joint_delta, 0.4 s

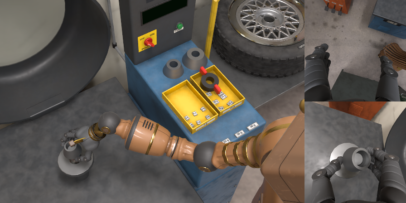R joints 32 10 69 -157 63 -151, 771 -282 828, 63 18 -75, 67 -61 41, 60, tips 0 -39 145, 23 33 147, 0 40 147, -23 34 147. L joints 37 79 74 85 -107 47, 480 667 1177, 32 -18 -93, -52 -85 -1, 126, tips 0 76 145, 23 -74 147, 0 -74 147, -23 -74 147. Torso joints 739. Camera 315 272 2057, 15 -56 -82, -97 -24 -1

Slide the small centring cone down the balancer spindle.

R493499494502481494485t500525494i500488498m500485498r500487498 L495504500505504500500t500500500
